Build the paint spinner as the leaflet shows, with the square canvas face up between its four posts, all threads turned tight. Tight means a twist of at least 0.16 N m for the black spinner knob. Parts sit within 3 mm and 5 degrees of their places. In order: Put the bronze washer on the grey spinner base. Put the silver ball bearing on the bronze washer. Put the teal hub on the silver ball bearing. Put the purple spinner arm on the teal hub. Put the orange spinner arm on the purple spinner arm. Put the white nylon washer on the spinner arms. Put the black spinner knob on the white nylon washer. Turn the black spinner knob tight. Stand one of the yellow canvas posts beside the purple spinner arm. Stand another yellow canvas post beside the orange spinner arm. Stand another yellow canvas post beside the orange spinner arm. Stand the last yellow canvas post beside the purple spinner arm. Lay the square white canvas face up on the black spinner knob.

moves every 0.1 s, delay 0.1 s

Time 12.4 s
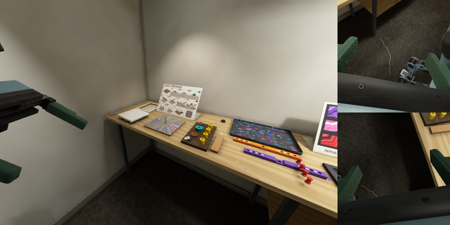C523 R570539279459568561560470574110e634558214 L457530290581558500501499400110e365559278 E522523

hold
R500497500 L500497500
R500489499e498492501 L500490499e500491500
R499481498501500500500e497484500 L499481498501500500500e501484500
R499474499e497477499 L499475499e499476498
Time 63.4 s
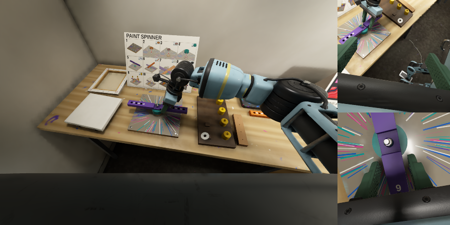C553 R496613342466594505516500599044e582557302 L436522281575558532540499408110e356549233 E500553

R500496500
R500488500
R506479500500504500500
R515472500500510500500
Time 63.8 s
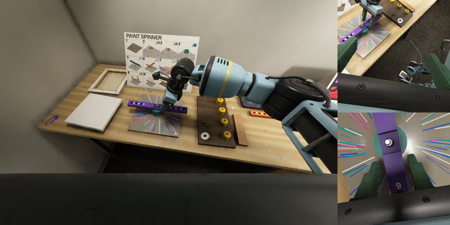C553 R497608342466594506518500598044e583555302 L436522281575558532540499408110e356549233 E500553

R531475501500519500500
R550487502500530500500
R562498502499538500500
R564500502499540500500
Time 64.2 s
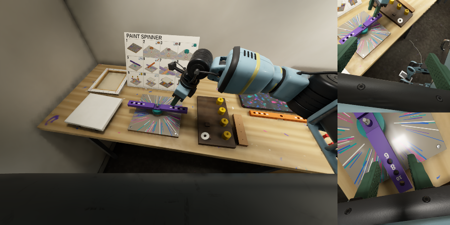C553 R517601343472594520557500582044e600550297 L436522281575558532540499408110e356549233 E500553

R564500502500540500500e541494477
R565500501500540500500e538494475
R565500500499540500500e534496475
R565501500499540500500e529498476
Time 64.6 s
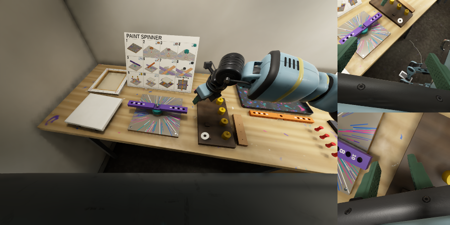C553 R542601343485594532591500541044e614549289 L436522282575558532540499408110e356550233 E500553

R565500500499539500495e526498476
R566499499499540500500e524497476
R566500499500540499500e520498478
R565500498500540499500e517499480
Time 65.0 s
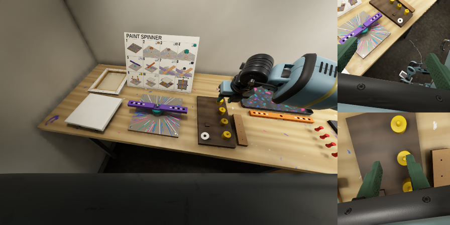C553 R575601343509594533597500474039e629548276 L436522281575558532540499408110e356550233 E500553

R565500498500540500500e515498481
R565500497500539500500
R564499497500539500500
R564500497499540500500
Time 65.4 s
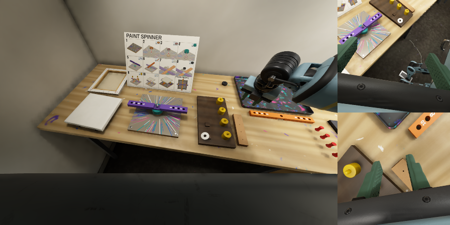C553 R603601341526594523565501424039e635547267 L436522281575558532540499408110e356549233 E500553

R563503496499540500500
R562508496500539500500
R557514496500536499500e501501498
R549520496500531499500
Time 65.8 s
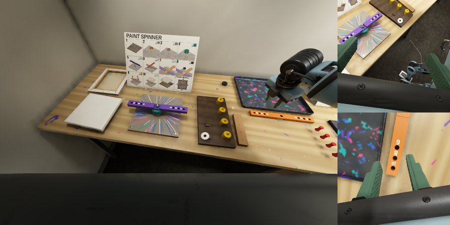C553 R628603339533594506517500401039e636548265 L436522281575558532540499408110e356549233 E500553

R537519498500523500500
R524516499500515500500
R512509500500508499500
R504504499500503499500
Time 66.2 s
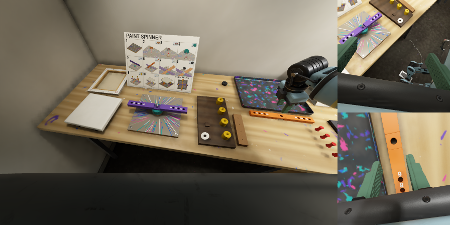C553 R642611338534594494484500401039e635550266 L436522281575558532540499408110e356549233 E500553

R500501500
R500500500
hold
R500503500
R499509500
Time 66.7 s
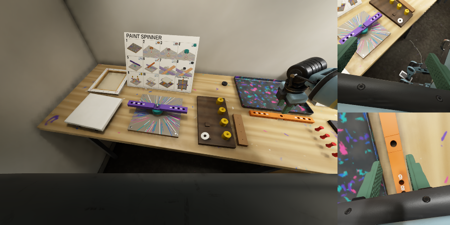C553 R643611338534594494484500401039e635550266 L436522281575558532540499408110e356549233 E500553

R499517499
R500525499
R500527499
R500524499
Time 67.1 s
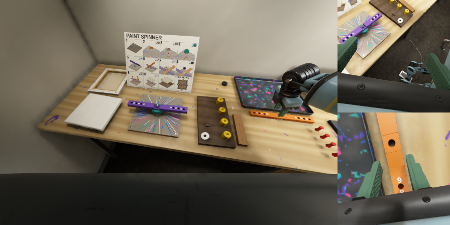C553 R642620338534594494484500401039e634554267 L436522281575558532540499408110e356549233 E500553

R500516500
R500508500
R500503500
hold
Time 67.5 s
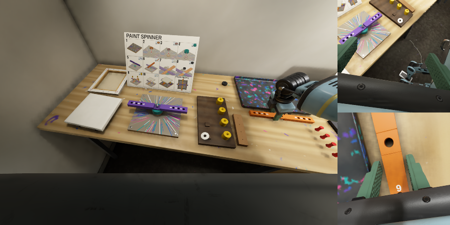C553 R642626338534594494484500401039e634556267 L436522281575558532540499408110e356549233 E500553

hold
R500500500500500501461
hold
R500500500
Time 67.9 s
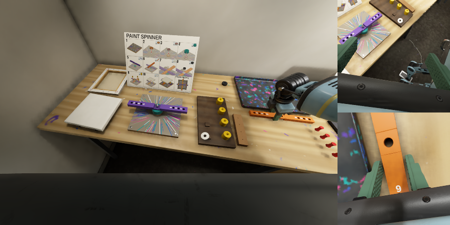C553 R642626338534594495484500401030e634556267 L436522281575558532540499408110e356549233 E500553

hold
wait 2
R500492500
R498481500
R492466500500498500500
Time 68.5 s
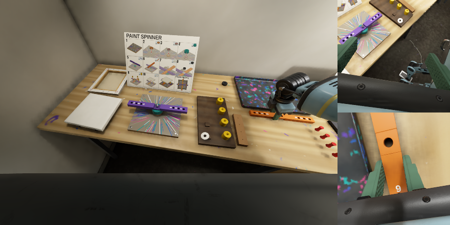C553 R642624338533594494484500401029e634554266 L436522281575558532540499408110e356549233 E500553

R484456500500495499500
R471454499500491499500e503482498
R457459499500487500500
R446474498500483500500
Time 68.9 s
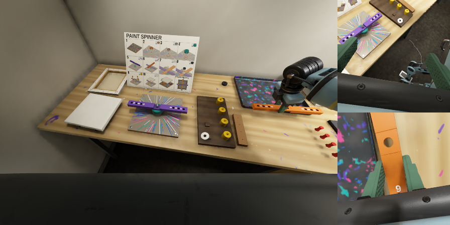C553 R632606338534594499495501400029e636548266 L436522281575558532540499408110e356549233 E500553

R439489498500481500500
R436497499500480500500
R435500499499480500500e486500520
R434501498499480500500e483500523
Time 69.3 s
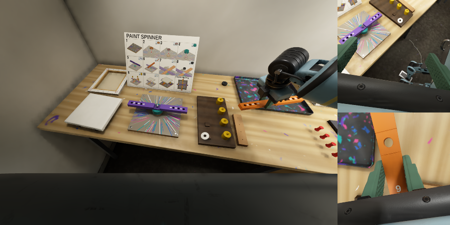C553 R606601337533594509524501403029e631548272 L436522281575558532540499408110e356549233 E500553

R434500498500480500500e480501524
R435500498500480501500e476502526
R435500499500480501500e473502527
R434501498500480500500e469503528
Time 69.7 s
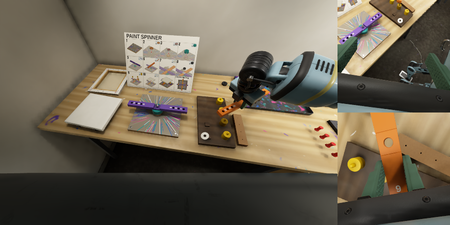C553 R577601337529594518552500415029e621549283 L436522282575558532540499408110e356550233 E500553

R434500498500480500500e465502528
R434500498500480500500e463501527
R435500498500480500500e460501525
R435500498500480500500e458501522
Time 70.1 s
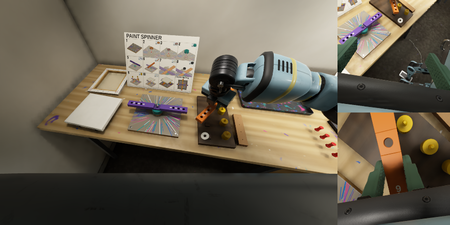C553 R547601336523594526576500435029e604549295 L436522281575558532540499408110e356549233 E500553

R434500498501480501500e455500520
R434501497500480501500
R435500497500480500500
R439499498501481500500
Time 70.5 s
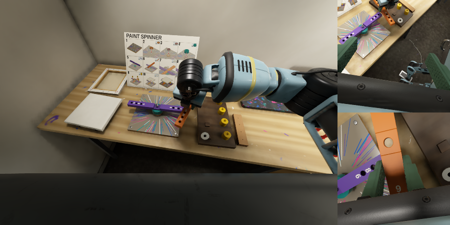C553 R522601335515594531590500457029e589549302 L436522281575558531540499408110e356549233 E500553

R447500498501484500500
R461500498500488501500
R475499499500492501500
R489499500
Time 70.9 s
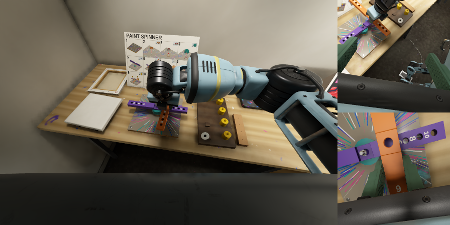C553 R498601334506594533598500482029e570550305 L436522281575558532540499408110e356549233 E500553

hold
hold
hold
hold
R492502501
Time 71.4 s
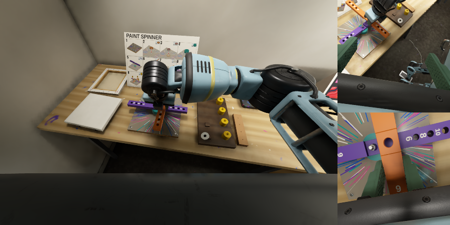C553 R496601334505594534599500484029e569550305 L436522281575558532540499408110e356549233 E500553

R484503503500499500500
R479503504
R480504504
R488505502
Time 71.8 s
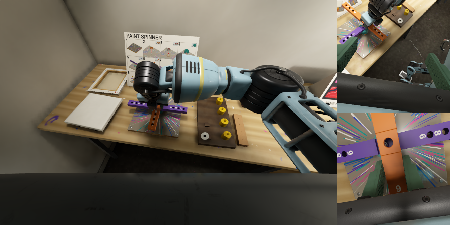C553 R488603335505594534599500484029e561550305 L436522281575558532540499408110e356549233 E500553

R497506500
R500508500
R500510500
R500510500
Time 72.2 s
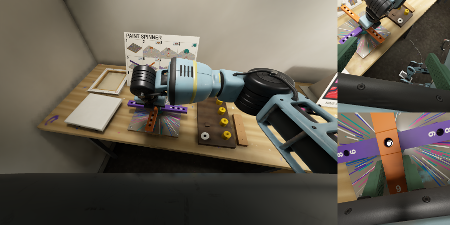C553 R487606336505594534599500484029e560552305 L436522281575558532540499408110e356549233 E500553

R500511500
R500512500
R500513500
R500510500
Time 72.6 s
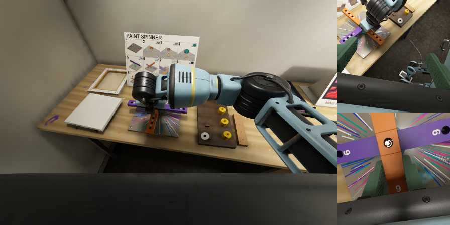C553 R487612336505594534599500485029e559555304 L436522281575558532540499408110e356549233 E500553

R500506500
R500502500
hold
hold
R500500500500500500515
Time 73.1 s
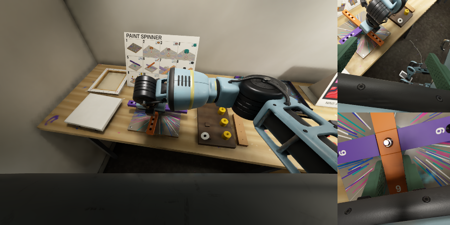C553 R487613336505594534599500485029e559556304 L436522281575558532540499408110e356549233 E500553

hold
hold
hold
R501496500
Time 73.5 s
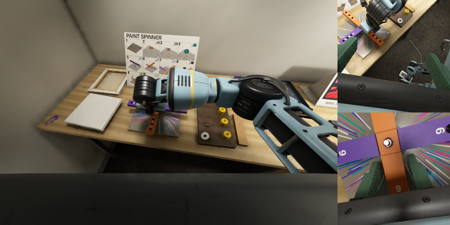C553 R487613336505594534599500485044e559556304 L436522281575558532540499408110e356549233 E500553

R501488500
R505479497500495499508
R513471493498488499500e520480502
R528474487496477498500
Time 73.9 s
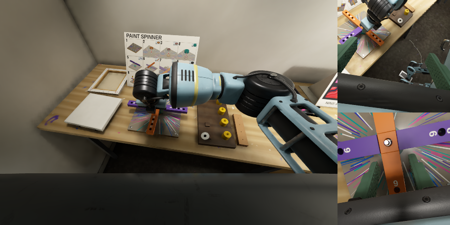C553 R490605334503594533600499493052e564551305 L436522281575558532540499408110e357549233 E500553

R545487479494464496500
R555499473492456495500
R557500472492453495500
R558500472492453494500
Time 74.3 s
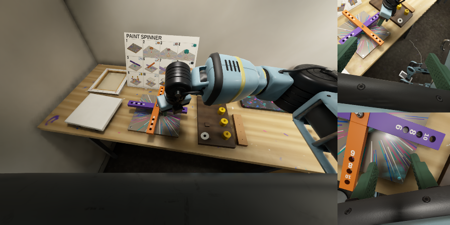C553 R511602324492597521585495553052e591548301 L436523282575558532540499408110e356550233 E500553

R558500471492453494500
R555504473492455495500
R550511476493460495500
R540515481495469495500
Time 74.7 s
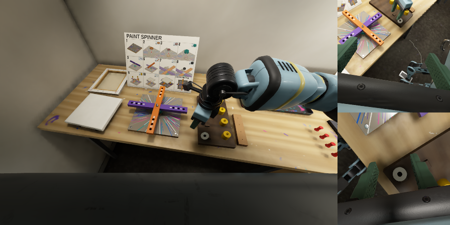C553 R535604312491599505534499594052e614548289 L436523282575558532540499408110e356550233 E500553

R526514488498479496500e517500487
R513510494499489497500
R505504498
R501501500500499500500
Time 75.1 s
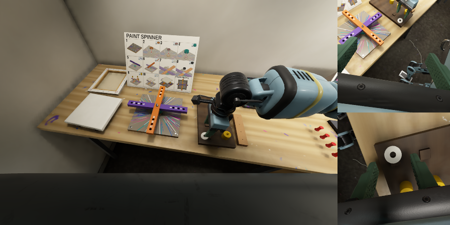C553 R543608308495600501514500599052e619548286 L436522281575558532539499408110e356549233 E500553

hold
hold
R500506500500501500500
R499513499
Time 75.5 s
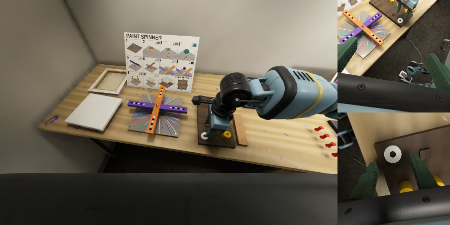C553 R543609308494600501514500599052e619549285 L436522281575558532540499408110e356549233 E500553

R499521498500501500500
R499526498
R499525499
R500521500
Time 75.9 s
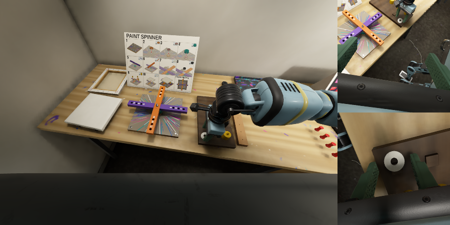C553 R542619308494600501515500599052e618554285 L436522281575558532540499408110e356549233 E500553

R500513500
R500505500
R500501500
hold
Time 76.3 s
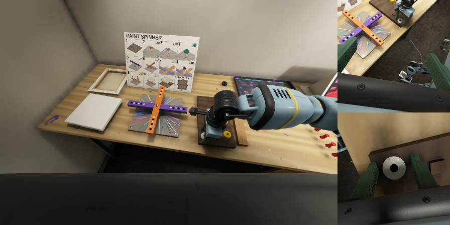C553 R542623308494600501515500599052e618556285 L436522281575558532540499408110e356549233 E500553

R500500500499500501460
R500500500499500501460
R500500500500500500460
R500500500500500500465
hold
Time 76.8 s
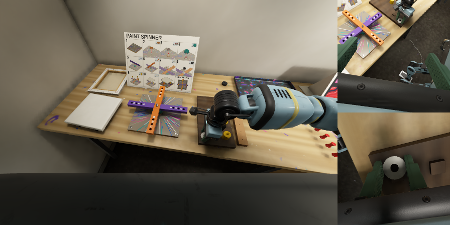C553 R542623308494600500515501599034e618556285 L436522281575558532540499408110e356549233 E500553

hold
R500492500
R499482500500501500500
R494469503501503501500
R486460508501506502500e492480509
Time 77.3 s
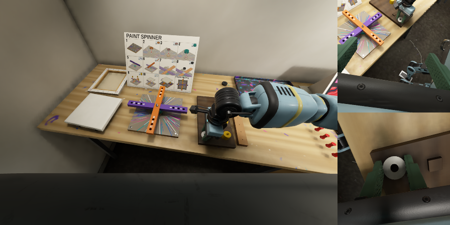C553 R542619308494600500515501599034e618554285 L436522281575558532540499408110e356549233 E500553

R472461516502513504500e482481516
R459468523503520507500e474488520
R449482529505524509500
R445494532506526510500
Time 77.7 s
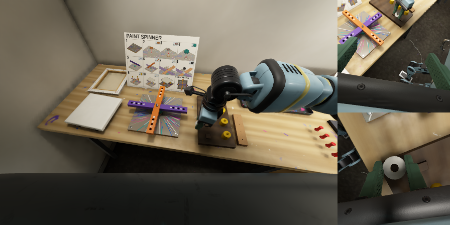C553 R528602316486599507539498592034e607547294 L436522281575558532540499408110e356549233 E500553

R444499533507527510500
R445499533507527510500
R449501531507525509500
R456503527507521507500
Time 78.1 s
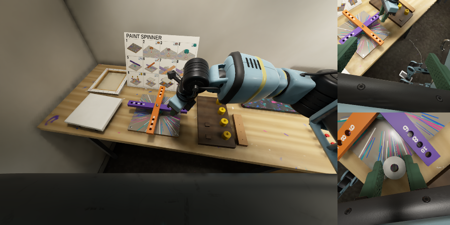C553 R504601330479595524572499569034e588551302 L436522281575558532540499408110e356549233 E500553

R469506519505515505500e470504507
R482508512503510503500
R493506506
R498503502501501501500
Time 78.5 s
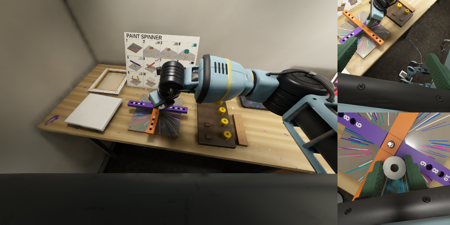C553 R492603338479592534585500553034e578552304 L436522281575558532540499408110e356549233 E500553

hold
hold
R496502506
R492503513
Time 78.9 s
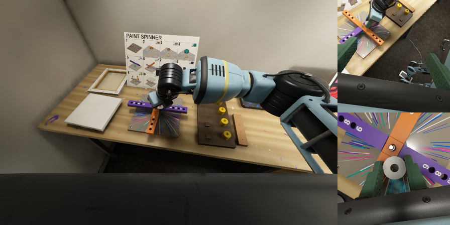C553 R491604338478591534585500553034e577553304 L436522281575558532540499408110e356549233 E500553

R490504516
R490504515
R494505509
R498506503
